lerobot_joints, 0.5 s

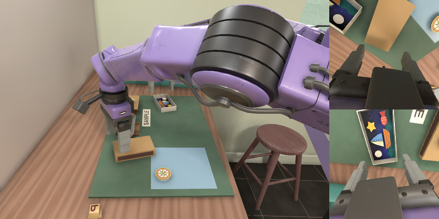R joints 103 42 65 74 -49 -91 -72, 603 -290 64, 0 0 -100, 80 60 0, 78. L joints 112 10 48 65 -29 -82 -69, 608 96 79, 0 0 -100, -76 65 0, 83. Torso joints 687. Base. Camera 359 533 466, 23 -83 -51, -96 -29 5
{"right_j1.pos": 102.7, "right_j2.pos": 42.1, "right_j3.pos": 64.7, "right_j4.pos": 74.1, "right_j5.pos": -48.9, "right_j6.pos": -91.4, "right_j7.pos": -71.6, "right_grip.pos": 83, "left_j1.pos": 111.9, "left_j2.pos": 10.4, "left_j3.pos": 47.9, "left_j4.pos": 64.8, "left_j5.pos": -28.6, "left_j6.pos": -81.6, "left_j7.pos": -68.6, "left_grip.pos": 88, "t1.pos": 687.4, "forward.pos": 0.0, "left.pos": 0.0, "turn_left.pos": 0.0}

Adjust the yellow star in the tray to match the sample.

{"right_j1.pos": 102.7, "right_j2.pos": 42.0, "right_j3.pos": 64.7, "right_j4.pos": 74.1, "right_j5.pos": -48.9, "right_j6.pos": -91.4, "right_j7.pos": -71.6, "right_grip.pos": 83, "left_j1.pos": 107.9, "left_j2.pos": 7.8, "left_j3.pos": 50.5, "left_j4.pos": 61.3, "left_j5.pos": -31.5, "left_j6.pos": -81.6, "left_j7.pos": -82.1, "left_grip.pos": 88, "t1.pos": 687.4, "forward.pos": -0.1, "left.pos": 0.0, "turn_left.pos": 0.0}
